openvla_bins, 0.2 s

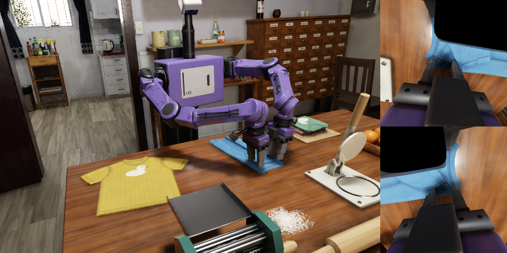R 254 130 1017, 14 89 44, 48 33 -81, 40. L 341 111 1061, -9 94 33, -48 -33 81, 40. Base. Camera 531, -5 -93 -35

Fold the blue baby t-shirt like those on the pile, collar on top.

127 133 130 125 129 126 108 128 133 130 125 128 128 108 128 128 128
